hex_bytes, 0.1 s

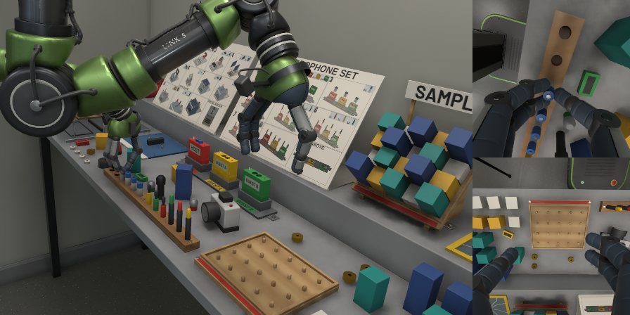R 78 228 624, 0 100 0, -68 0 73, 83, tips 0 -50 145, 12 50 147, -12 50 147. L -266 446 1030, -3 100 -3, 68 4 74, 3, tips 0 11 145, 12 -10 146, -12 -8 146. Base. Camera 501, 3 36 93, 100 -8 0

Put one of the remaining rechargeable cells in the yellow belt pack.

80080080080080080056F8008008008008008008008008008037FB7C9800800800FFF800800800800800800800800800800800800
